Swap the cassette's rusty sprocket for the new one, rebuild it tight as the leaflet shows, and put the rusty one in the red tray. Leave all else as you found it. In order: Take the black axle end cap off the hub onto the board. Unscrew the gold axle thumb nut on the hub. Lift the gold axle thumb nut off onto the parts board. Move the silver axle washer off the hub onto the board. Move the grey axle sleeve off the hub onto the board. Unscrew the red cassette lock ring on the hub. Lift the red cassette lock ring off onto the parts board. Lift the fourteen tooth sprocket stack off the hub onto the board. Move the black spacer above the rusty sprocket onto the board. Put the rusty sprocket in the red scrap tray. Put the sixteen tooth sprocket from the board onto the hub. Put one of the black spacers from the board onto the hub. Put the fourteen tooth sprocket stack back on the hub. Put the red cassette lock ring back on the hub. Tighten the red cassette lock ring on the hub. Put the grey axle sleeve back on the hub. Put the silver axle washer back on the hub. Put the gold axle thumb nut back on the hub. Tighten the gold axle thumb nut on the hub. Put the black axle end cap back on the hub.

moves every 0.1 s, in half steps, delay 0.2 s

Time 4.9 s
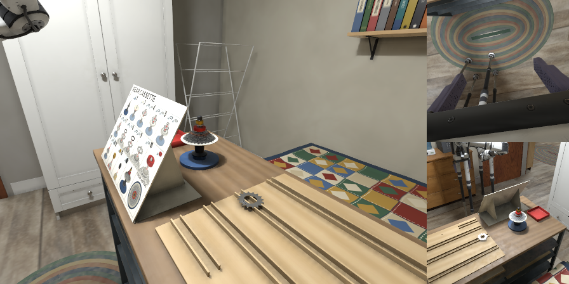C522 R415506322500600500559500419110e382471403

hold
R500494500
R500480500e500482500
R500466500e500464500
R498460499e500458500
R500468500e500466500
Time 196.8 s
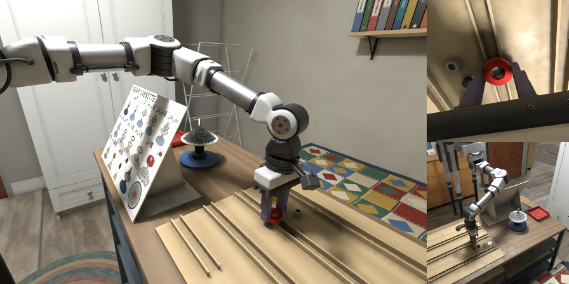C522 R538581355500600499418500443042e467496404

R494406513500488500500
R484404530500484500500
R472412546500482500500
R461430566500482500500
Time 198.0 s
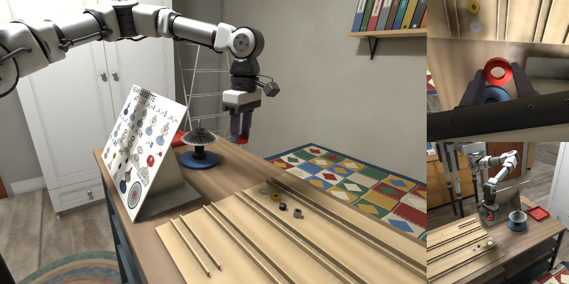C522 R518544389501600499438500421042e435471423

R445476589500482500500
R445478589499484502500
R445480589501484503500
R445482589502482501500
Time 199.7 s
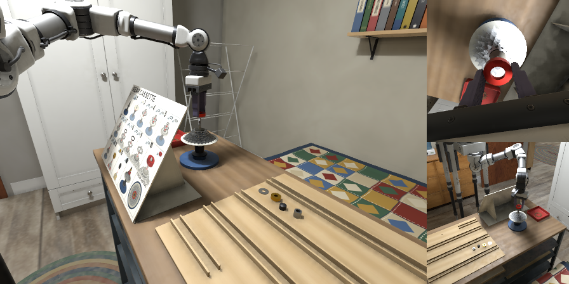C522 R489542435501600499465499406042e399471432

R501540498
R501540498
R501532498500498500500
R500522500
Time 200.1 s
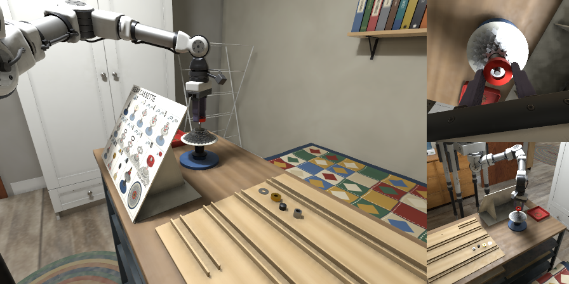C522 R489547435501600499465499406042e400474433

R500510500
hold
hold
hold
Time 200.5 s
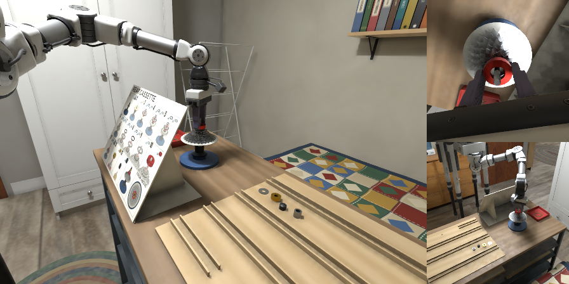C522 R489552435501600499466499406042e401476434

R502502501
R501506503
hold
hold
hold
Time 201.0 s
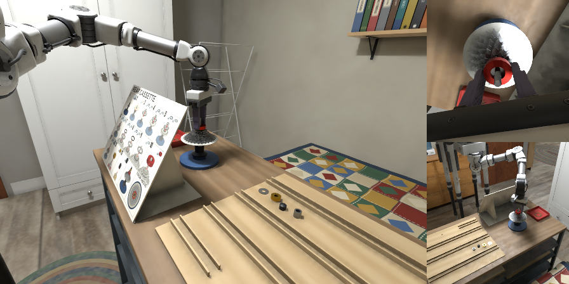C522 R490553435501600499465499406042e401476434

hold
R500504500
R500506500
R500506500
R501504498
hold
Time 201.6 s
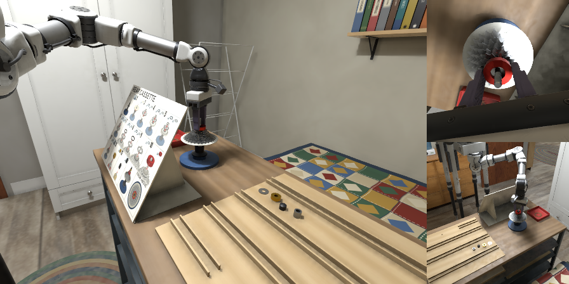C522 R490554435501600499465499406042e401477434

hold
R500500500
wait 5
R501500498500524500500
R501500498500550500500
R501500498500576500500
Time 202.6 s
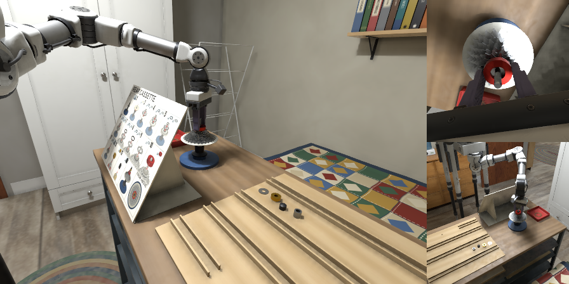C522 R490554435501600499464499407042e401477434

R501500498500596500500
R501500498500606500500
R501500498501608498500
R501500498501608498500
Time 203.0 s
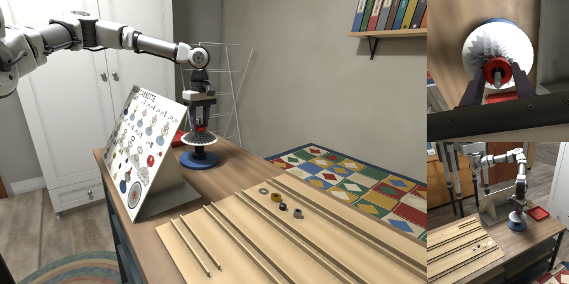C522 R490554435500600499417500444042e401479435

R501500498501610498500e497526505
R501500498499610497500
R501500498499608497500
R501500498499608497500
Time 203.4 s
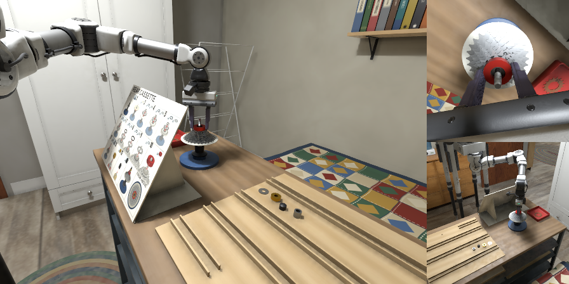C522 R489554435500600499402500522042e400483436

R501500498499608497500
R501500498499610497500
R501500498499610497500
R501500498498608499500
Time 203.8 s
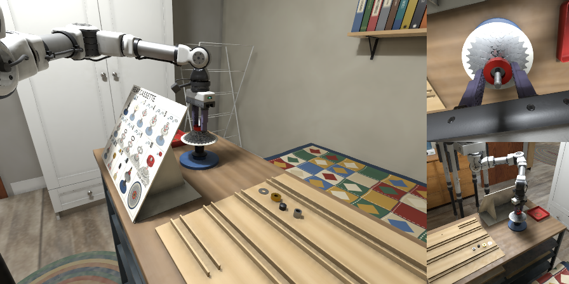C522 R489554435500600500448500586042e400487436

R501500498498608499500
R501500498498608499500
R501500498498608499500e497520503
R501500498498608499500
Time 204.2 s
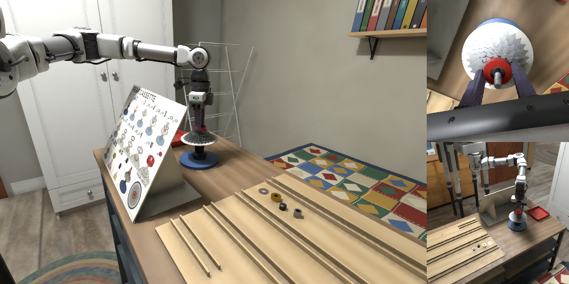C522 R489554435500600500527500596042e400489437

R501500498498608499500
R501500498498608499500
R501500498498608499500
R501500498498608499500
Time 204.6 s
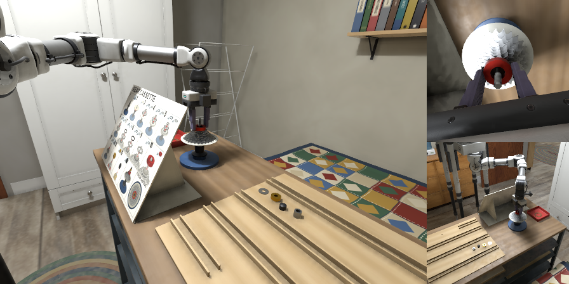C522 R489554435500600500588500547042e399492437

R501500498498608499500
R501500498498608499500
R501500498498610499500e502514501
R501500498498610499500
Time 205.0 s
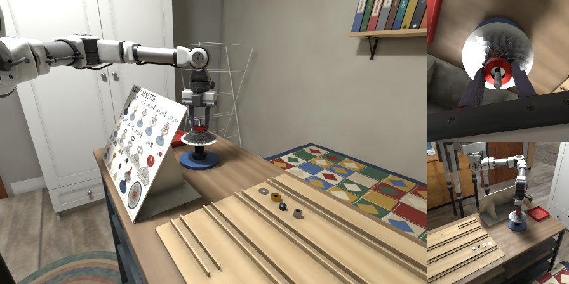C522 R489554435500600500595499469042e399494437

R501500498500604500500
R501500498500586500500
R503500499498562499500
R501500498500534500500
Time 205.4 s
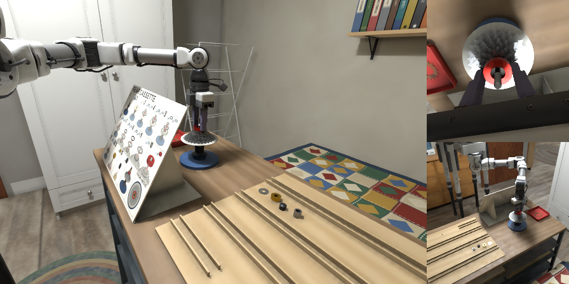C522 R489554435500600499546499411042e399496437

hold
hold
R501500498500500500514
R503500499500500500507
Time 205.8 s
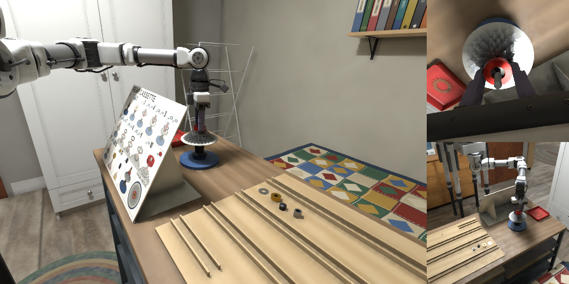C522 R489554435500600499526499403042e399496437

hold
hold
R500500500500494500500
R497500501500476500500
R499500502500452500500
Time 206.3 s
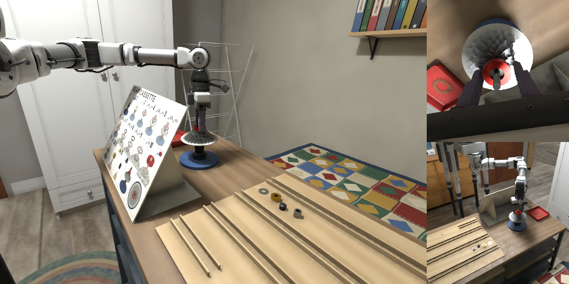C522 R490554435500600499526499403049e400496437

R500500500500424500500
R500500500499402502500
R500500500499392502500
R500500500500390500500e500500500
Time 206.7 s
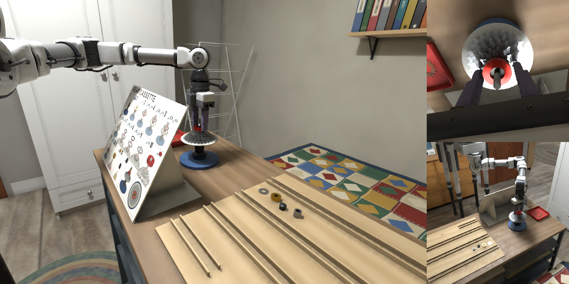C522 R490554435500600499564499423049e399495437

R500500500500390500500
R500500500500390500500
R500500500500390500500
R500500500500390500500
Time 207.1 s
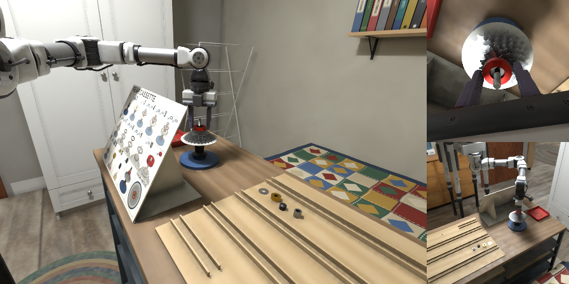C522 R490554435500600499600500495049e400495437

R500500500500390500500
R500500500500390500500
R500500500500390500500
R500500500500390500500
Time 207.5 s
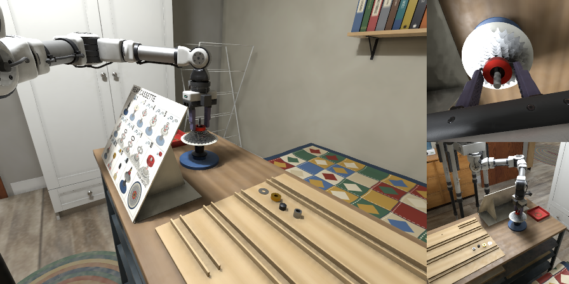C522 R490554435500600499572500570049e400492437

R500500500500390500500
R500500500500390500500
R500500500500390500500
R500500500500390500500
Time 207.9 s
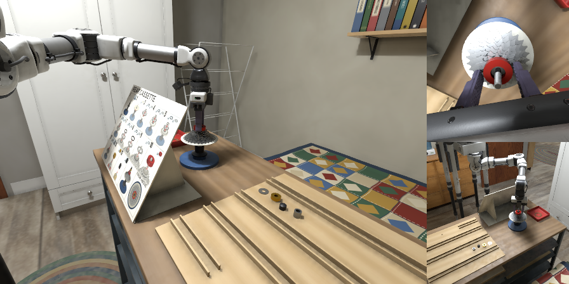C522 R490554435500600499498501600049e400490437

R498500499500390500500
R500500500500390500500
R500500500500390500500
R500500500500390500500
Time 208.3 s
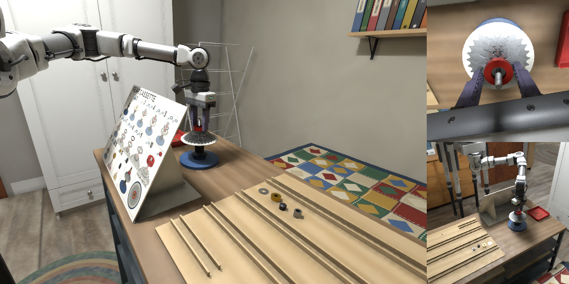C522 R490554435500600499425501566049e400487436

R500500500498390499500
R500500500499390502500
R499500502499390502500
R500500500500392500500
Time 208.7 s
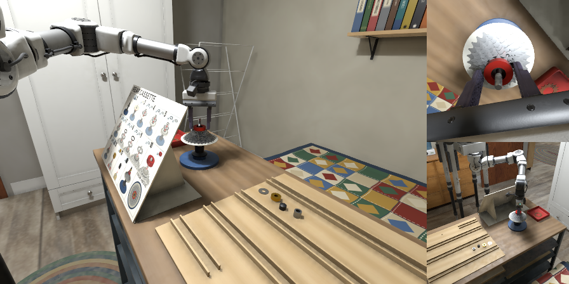C522 R490554435501600499401501490049e400483436

R500500500500392500500
R501500498499394502500
R500500500499412502500e503490497
R500500500500436500500
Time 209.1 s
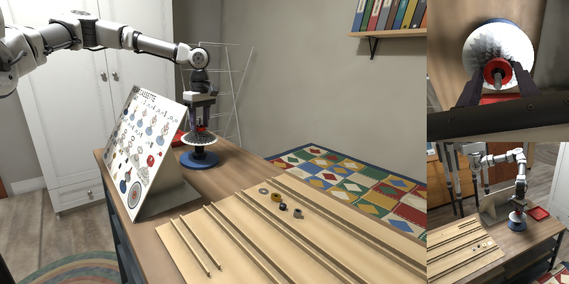C522 R490554435501600499439500421049e401479435

R498500499500466500500
hold
R500500500
R500500500500500500460
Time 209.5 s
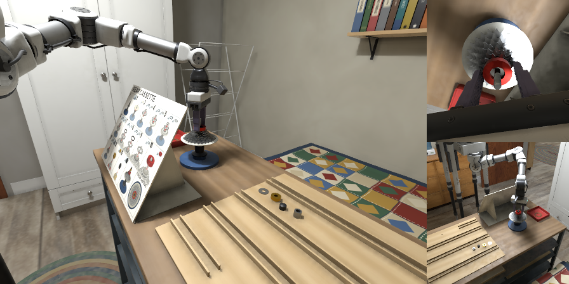C522 R489554435500600499474499403049e401477434

R500500500500500500460
R500500500500500500460
hold
R501500498500500500460
R501500498500502500490
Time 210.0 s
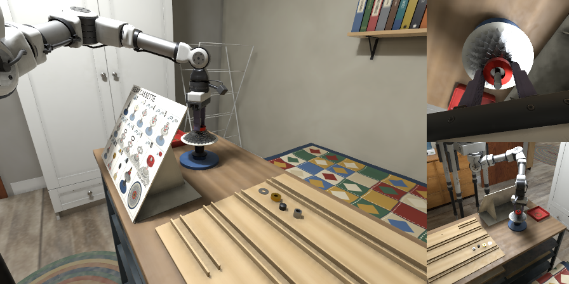C522 R490554435500600499475499403043e401477434

R501500498500502500490
R501500498500500500490
hold
hold
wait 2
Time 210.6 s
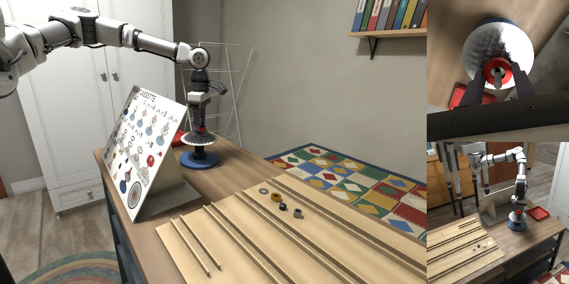C522 R490554435500600499474499403042e401477434

hold
R501500498500522500500
R501500498500550500500
R501500498500578500500
R501500498501598498500
R501500498501610498500
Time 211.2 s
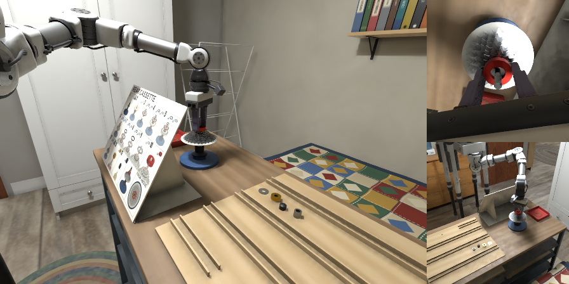C522 R490554435500600499452499413042e401478434

R501500498501612498500
R501500498499612497500
R501500498499612497500e493526506
R501500498499612497500
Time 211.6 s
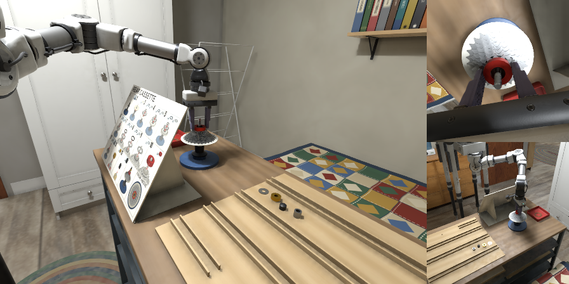C522 R489554435500600499404500474042e401481435

R501500498499610497500
R501500498499610497500
R501500498499610497500
R501500498499610497500
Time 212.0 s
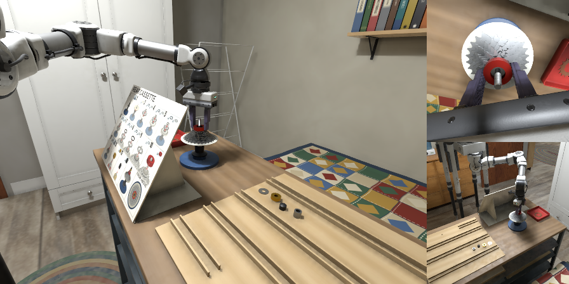C522 R489554435500600500415500553042e400485436

R501500498498610499500
R501500498498610499500e498526504
R501500498496610498500
R501500498498610499500
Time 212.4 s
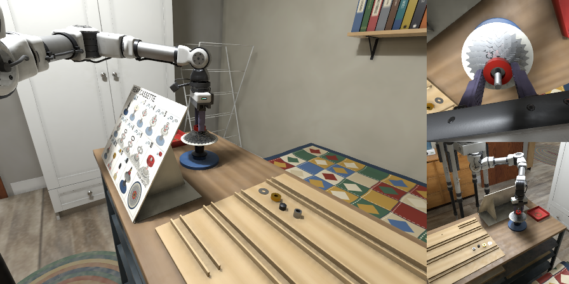C522 R489554435500600500481500598042e400488437

R501500498498610499500
R501500498498610499500
R501500498498610499500
R501500498497610501500
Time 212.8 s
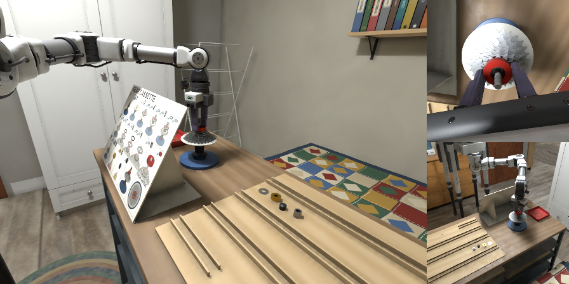C522 R489555435500600500559500581042e399492437

R501500498497610501500
R501500498498610499500
R501500498498610499500
R501500498499610502500
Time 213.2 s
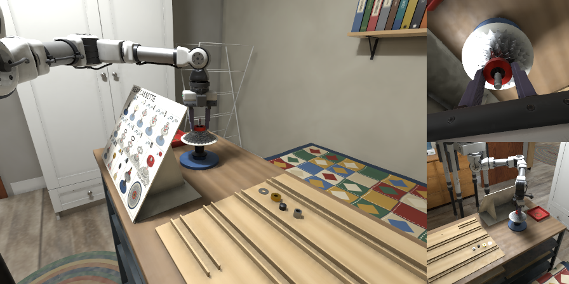C522 R489555435501600500599499512042e399493437

R501500498500612500500
R501500498500612500500e502514501
R501500498500606500500
R501500498500586500500
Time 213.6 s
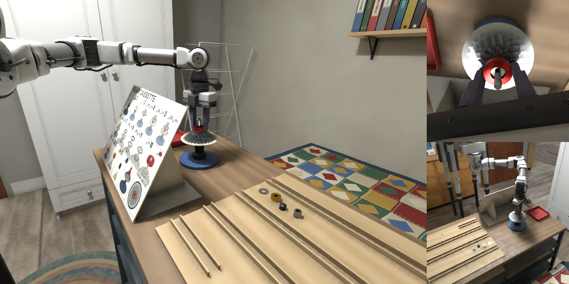C522 R489555435501600499576499435042e399495437

R503500499500564500500
R503500499500534500500
R501500498500512500500
hold
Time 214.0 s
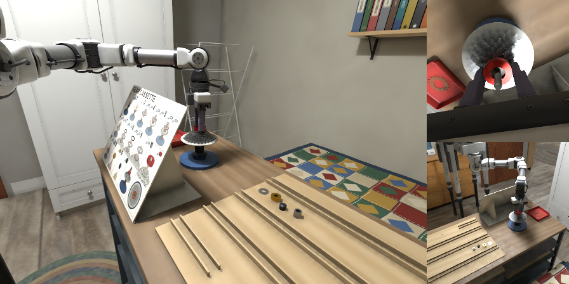C522 R489555435500600499528499404042e399497437

hold
R501500498500498500515
R501500498500498500507
hold
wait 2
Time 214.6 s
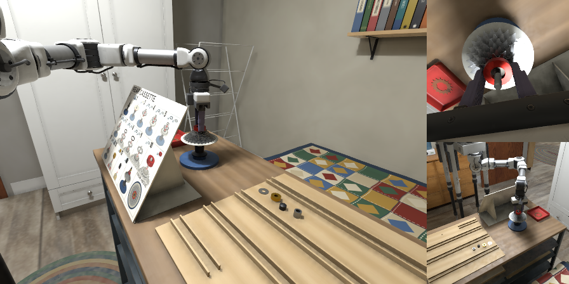C522 R489555435500600499526499403042e399497437

hold
R499500502500496500500
R499500502500478500500
R500500500500452500500
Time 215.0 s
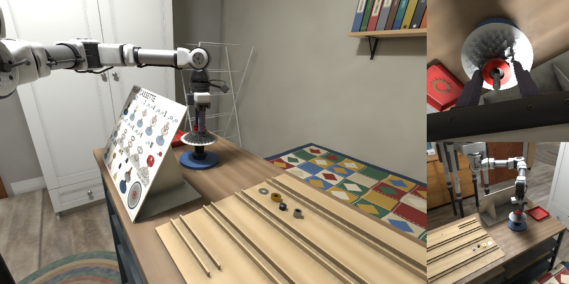C522 R490555435500600499526499403049e399497437

R500500500500424500500
R500500500500402500500
R500500500499392502500
R500500500499390502500
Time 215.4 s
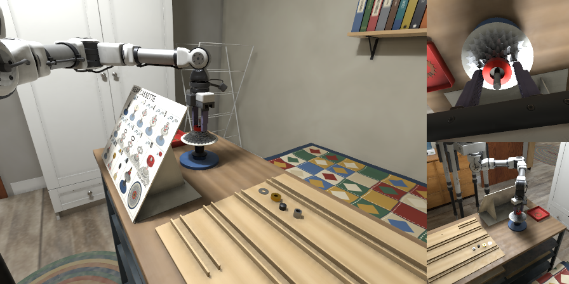C522 R489555435500600499564499423049e399496437

R500500500500390500500
R500500500500390500500
R500500500500390500500
R502500501500390500500e500498500
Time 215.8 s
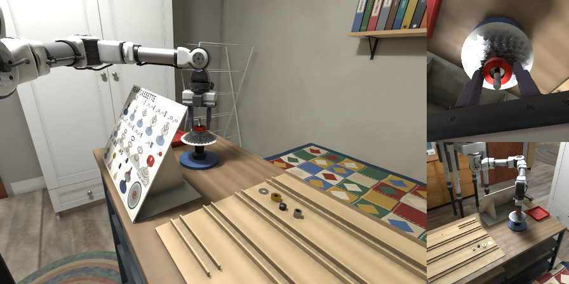C522 R489555435500600499600500495049e399494437

R500500500500390500500
R500500500500390500500
R500500500500390500500
R500500500500390500500
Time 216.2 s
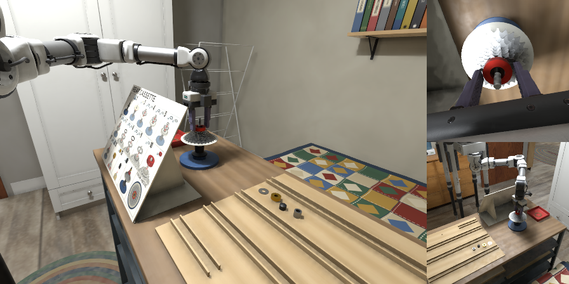C522 R490555435500600499572500570049e399493437

R500500500500390500500
R500500500498390499500
R500500500498390499500
R500500500499390502500
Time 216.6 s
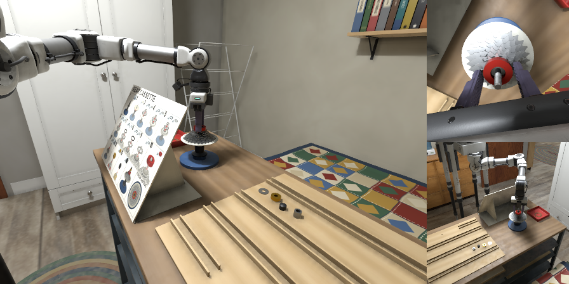C522 R490555435501600499498501600049e399490437

R500500500499390502500
R500500500500390500500
R500500500500390500500
R498500499499390502500
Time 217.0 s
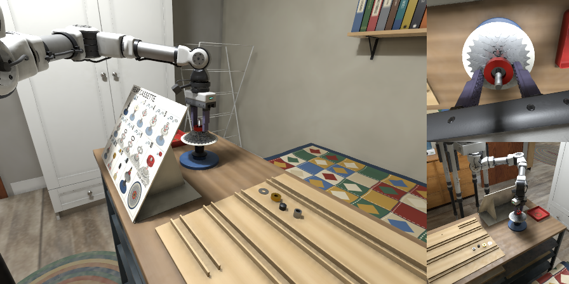C522 R490555435501600499425501566049e400488437

R500500500499390502500
R500500500500390500500
R500500500502390501500
R500500500499390502500
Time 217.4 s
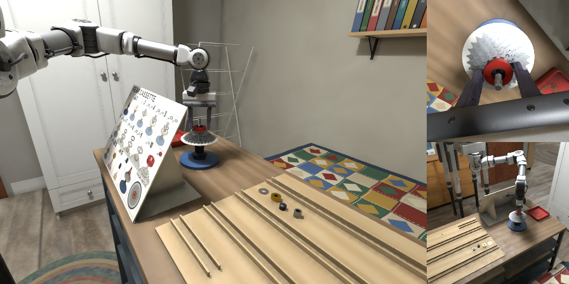C522 R490555435501600499400500490049e400484436

R500500500499390502500
R500500500500394500500e502486496
R500500500500414500500
R500500500500438500500
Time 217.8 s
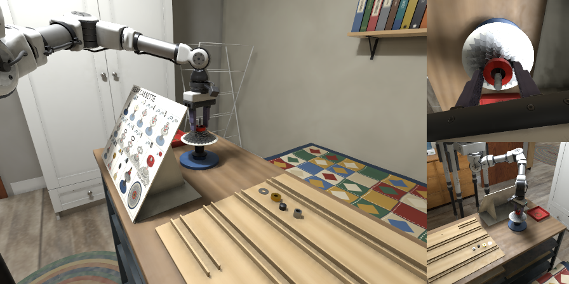C522 R490555435500600499439500420049e401480435

R500500500500466500500
hold
hold
R500500500500500500460
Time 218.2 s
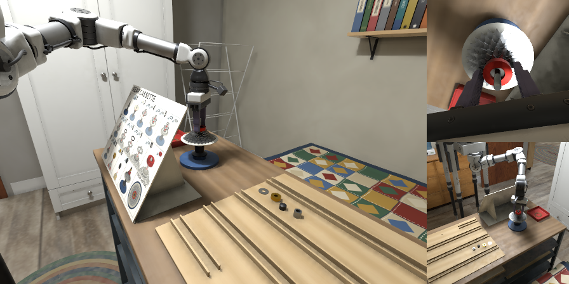C522 R490555435501600499475499403049e401478434

R500500500500500500460
R500500500500502500460
hold
R500500500500500500460
R501500498500500500490
R500500500500500500490
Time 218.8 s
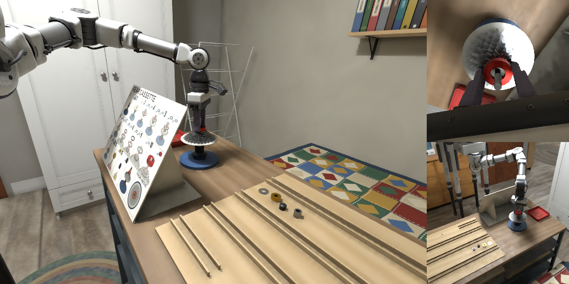C522 R490555435501600499474500403043e401478434

R500500500500500500490
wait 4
R501500498500522500500
R501500498500550500500
R501500498500578500500
R500500500500598500500
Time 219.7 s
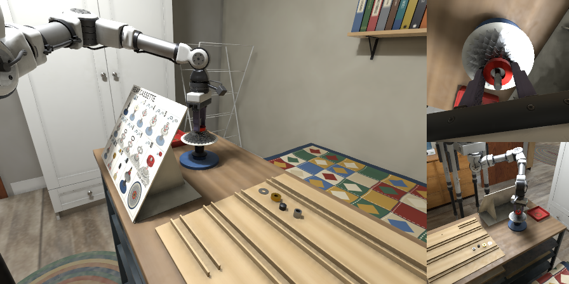C522 R490555435501600499463500407042e401478434

R500500500500608500500
R500500500500610500500e495528506
R501500498501610498500
R501500498501610498500
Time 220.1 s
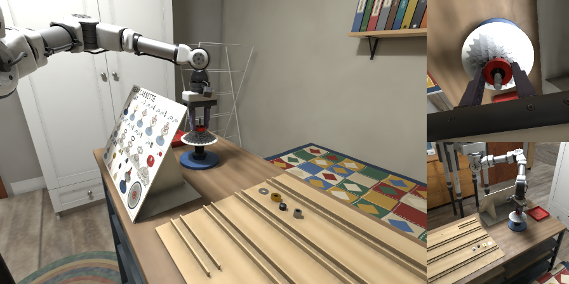C522 R490555435500600499411500455042e401481435

R501500498498610499500
R501500498499610497500
R501500498499610497500
R501500498499610497500
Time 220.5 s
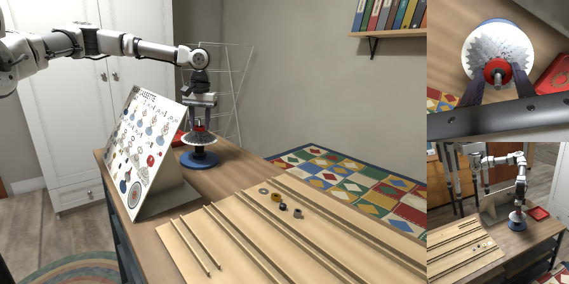C522 R489555435500600499406500535042e400486436

R501500498499610497500
R501500498499610497500
R501500498498610499500
R501500498498610499500e497522503
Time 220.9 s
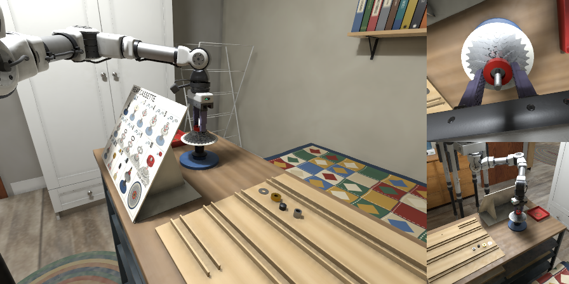C522 R489555435500600500462500592042e400488437

R501500498498610499500
R501500498498610499500
R501500498498610499500
R501500498498610499500
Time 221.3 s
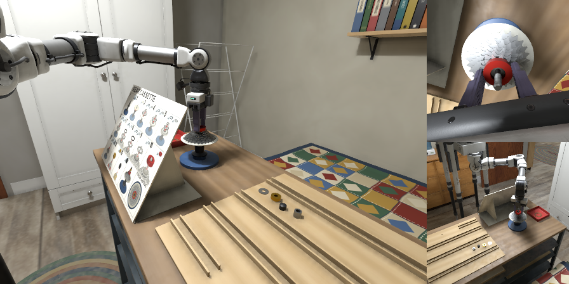C522 R489555435500600500541500591042e399492437

R501500498498612499500
R501500498498612499500
R501500498498610499500
R501500498498610499500
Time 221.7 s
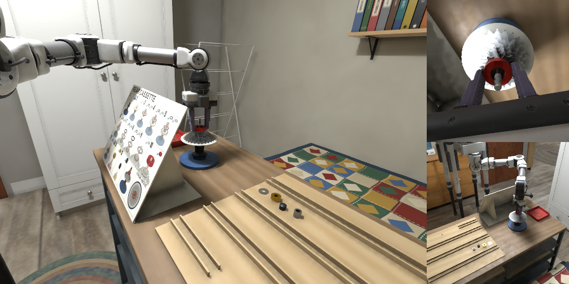C522 R489555435500600500595500531042e399493437

R501500498498610499500
R501500498498610499500e502514501
R501500498500610500500
R501500498500606500500
